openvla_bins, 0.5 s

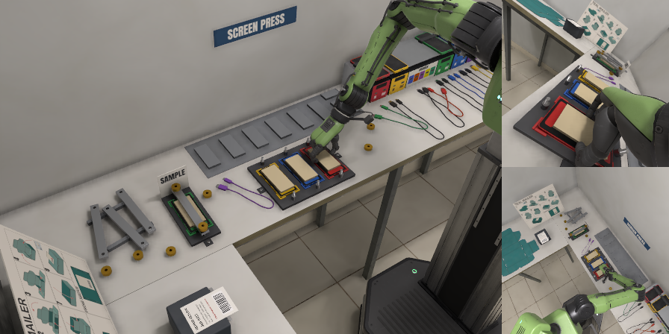R 234 -30 1603, 2 71 70, -86 37 -36, 33, tips 13 12 116, 15 76 117, 6 45 63, -11 43 56. Base. Camera 1128, -1 -71 -70

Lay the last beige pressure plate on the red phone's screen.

129 121 123 114 136 112 110 129 127 129 129 133 129 128 128 128 128 128 128 128 128 128
